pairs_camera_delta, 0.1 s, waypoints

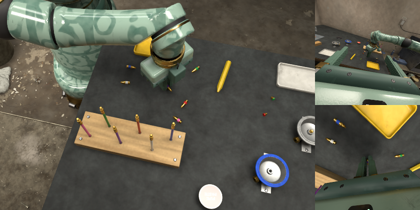R 21 -53 690, 1 40 91, 79 -57 24, 7. L 148 -416 605, -19 93 -30, -98 -20 2, 110. Camera 627, 0 -40 -92

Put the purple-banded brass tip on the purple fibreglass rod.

R: position x=-9 y=-6 z=-37 rotation rx=-0.2 ry=+0.3 rz=-0.1 grip=-2 | L: position x=-1 y=+0 z=-1 rotation rx=+0.0 ry=+0.1 rz=+0.0
